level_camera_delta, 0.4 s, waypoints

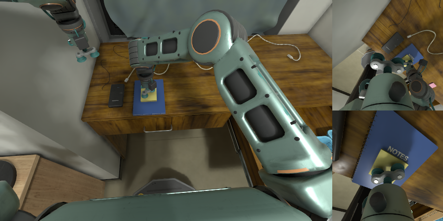R -85 568 457, 0 100 0, 66 0 75, 40. L -282 363 458, 0 100 0, 83 0 56, 40. Camera 1372, 0 85 53, 100 0 0

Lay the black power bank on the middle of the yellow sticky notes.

R528429497499500501500 L515540501500466500500
